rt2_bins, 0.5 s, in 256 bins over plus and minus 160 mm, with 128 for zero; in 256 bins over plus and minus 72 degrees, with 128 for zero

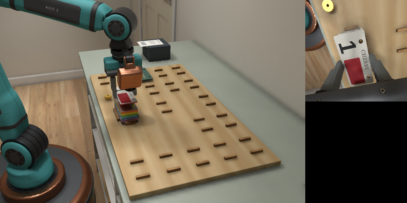R 478 -42 101, 0 1 -100, 92 40 0, 54. Camera 665 -916 565, -9 87 -49, 99 11 0

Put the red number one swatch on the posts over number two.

0 128 128 114 128 128 128 94
